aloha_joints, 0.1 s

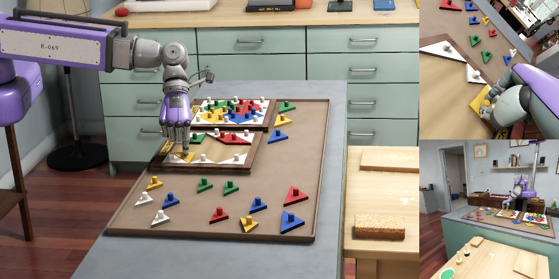R joints 9 81 28 -37 -78 89, 559 -188 42, 0 0 -100, -2 -100 0, 0, tips 15 38 122, 16 63 122, 7 33 73, -8 29 66, -18 30 59. Torso joints 701. Base. Camera 631 -1771 688, -1 93 -37, 100 -2 -6
[0.154, 1.415, 0.028, -0.654, -1.363, 1.558, 0.00, 0.015, 0.038, 0.122, 0.016, 0.063, 0.122, 0.007, 0.033, 0.073, -0.008, 0.029, 0.066, -0.018, 0.030, 0.059, 0.701, 0.000, 0.000, 0.000]

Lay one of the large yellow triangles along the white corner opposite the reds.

[0.154, 1.415, 0.028, -0.655, -1.363, 1.558, 0.00, 0.015, 0.037, 0.122, 0.015, 0.064, 0.122, 0.007, 0.032, 0.073, -0.009, 0.029, 0.066, -0.016, 0.030, 0.058, 0.701, 0.000, 0.000, 0.000]
